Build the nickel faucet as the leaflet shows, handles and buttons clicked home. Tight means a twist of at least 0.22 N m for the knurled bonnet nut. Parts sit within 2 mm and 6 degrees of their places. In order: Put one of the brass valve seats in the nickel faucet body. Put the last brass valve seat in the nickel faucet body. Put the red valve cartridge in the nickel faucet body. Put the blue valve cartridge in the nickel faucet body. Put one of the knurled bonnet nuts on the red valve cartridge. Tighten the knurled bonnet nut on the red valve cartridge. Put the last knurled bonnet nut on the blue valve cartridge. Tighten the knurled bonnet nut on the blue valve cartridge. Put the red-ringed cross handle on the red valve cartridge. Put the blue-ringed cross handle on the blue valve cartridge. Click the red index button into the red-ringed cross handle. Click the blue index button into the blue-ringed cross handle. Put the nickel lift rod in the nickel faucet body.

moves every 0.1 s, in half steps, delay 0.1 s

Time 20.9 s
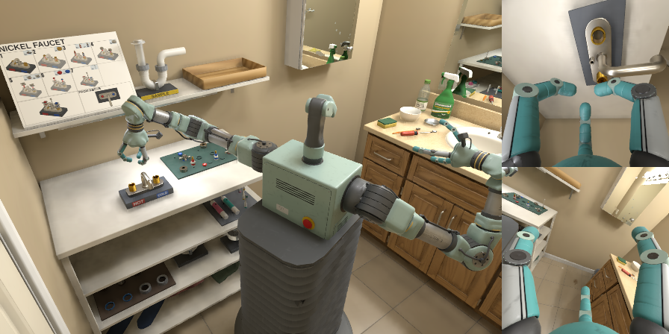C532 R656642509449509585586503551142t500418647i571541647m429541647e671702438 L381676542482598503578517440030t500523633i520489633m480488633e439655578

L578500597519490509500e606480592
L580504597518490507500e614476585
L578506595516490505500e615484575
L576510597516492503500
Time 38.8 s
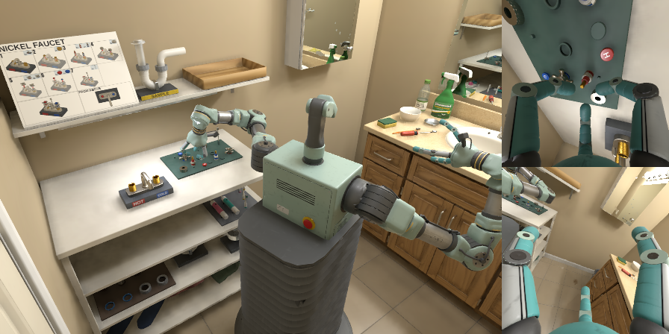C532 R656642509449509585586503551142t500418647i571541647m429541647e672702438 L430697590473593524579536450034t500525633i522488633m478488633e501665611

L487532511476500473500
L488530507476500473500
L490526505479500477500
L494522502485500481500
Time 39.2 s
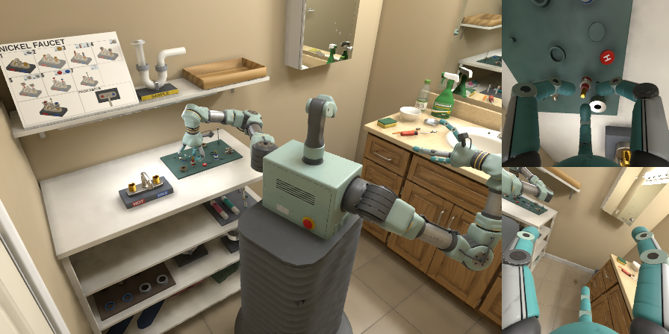C532 R656642509449509585586503551142t500418647i571541647m429541647e671702438 L428704592490599508583512446034t500525633i522488633m478488633e496665611

L496518500491500489500
L498512500496500494500
L500506498498500498500
L500500498
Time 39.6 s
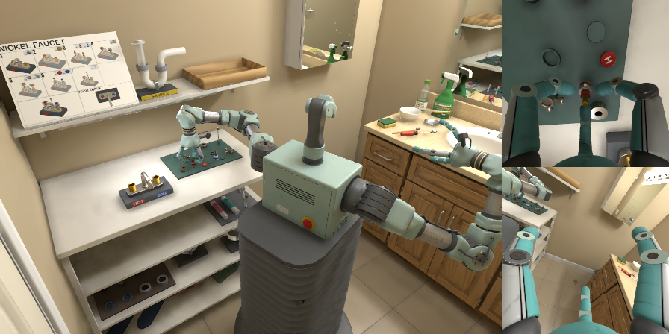C532 R656642509449509585586503551142t500418647i571541647m429541647e671702438 L428707593499600501584501445034t500525633i522488633m478488633e493665610

hold
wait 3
L500498498t500493500i495502500m505503500
hold
Li495503500m505503500
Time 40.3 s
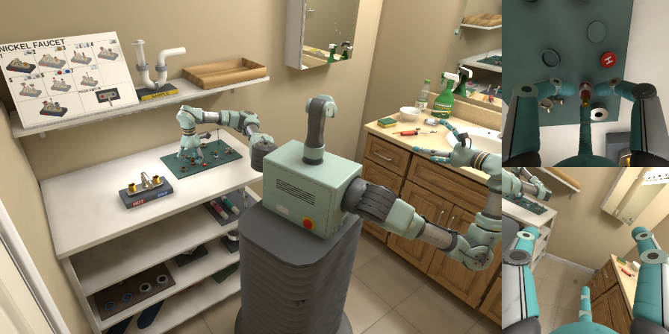C532 R656642509449509585586503551142t500418647i571541647m429541647e671702438 L428708593500600500584500445029t500521633i520489633m480489633e493665610

Lt500496500i495503500m505503500
Li495503500m505503500
Lt500497500i495503500m505503500
Lt500496499i495503499m505503499
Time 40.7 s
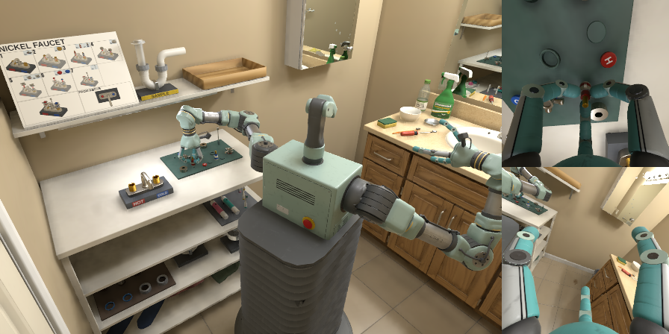C532 R656642509449509585586503551142t500418647i571541647m429541647e671702438 L428708593500600500584500445016t500516633i514492633m486492633e493665610

Lt500496499i495503499m505503499
Lt500498498i495503497m504502497
Lt500493494i489506491m511506491
Lt500489492i483509485m517509485
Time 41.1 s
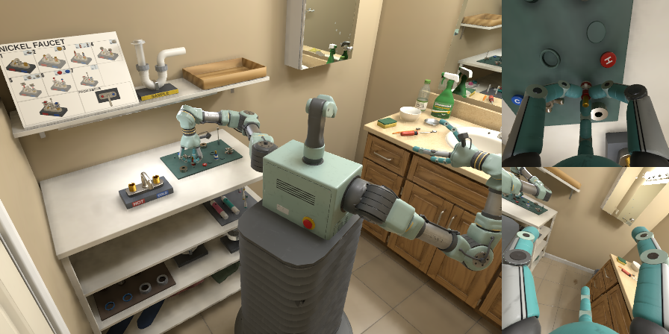C532 R656642509449509585586503551142t500418647i571541647m429541647e672702438 L428708593500600500584500445012t500514632i512494634m488494634e493665610

Li481510484m519509484
L498492496502498500500
L496480492502494504500
L491464487506486508500i481510483
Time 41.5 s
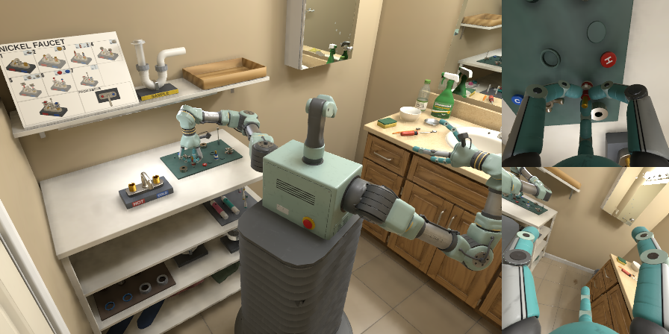C532 R656642509449509585586503551142t500418647i571541647m429541647e672702438 L428708593500600500584500446012t500514632i512494634m488494633e493665610

L487450479511478513500
L482444471515470515500
L478442465517466517500
L474444462517464517500e484480497
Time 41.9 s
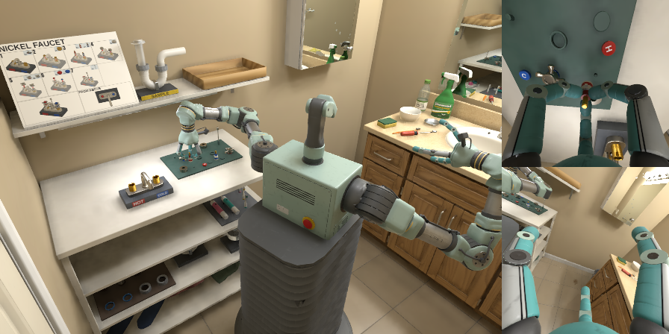C532 R656642509449509585586503551142t500418647i571541647m429541647e671702438 L425699589491599507591511459012t500514632i512494634m488494633e492661610

L469448456517464517500
L463454450515464515500
L458460444515462513500
L454464437515460511500
